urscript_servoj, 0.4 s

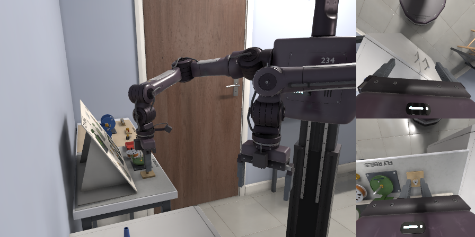R joints 41 84 -52 91 -79 -5 130, 394 -505 37, 0 0 -100, 57 82 0, 24. L joints 94 6 -96 87 -84 4 172, 442 -45 115, 0 0 -100, 0 100 0, 110. Torso joints 762. Base. Camera 1081 155 486, -77 -57 -27, -59 81 -2
servoj([0.7113, 1.4599, -0.9152, 1.5931, -1.3719, -0.0873, 2.2758]) # right
rq_move(199) # right
servoj([1.6378, 0.0966, -1.6839, 1.5243, -1.4667, 0.0699, 2.9985]) # left
rq_move(0) # left
set_torso([0.762])
set_base([0.000, 0.000, 0.0000])

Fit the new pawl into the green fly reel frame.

servoj([0.7060, 1.4553, -0.9189, 1.5880, -1.3623, -0.0914, 2.2735]) # right
set_base([0.000, 0.000, -0.0003])
